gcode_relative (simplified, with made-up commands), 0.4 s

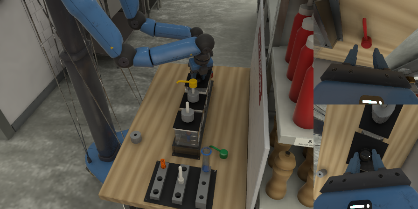R 498 -25 191, -17 30 -94, 87 50 0, 37. L 523 258 55, 34 3 -94, -8 100 0, 46. Base. Camera 656 -1042 920, -26 71 -65, 96 26 -10

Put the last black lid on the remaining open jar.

T1 G91 G1 X-2.3 Y0.5 Z-14.0 A-0.7 B-0.2 C0.0 S22.9
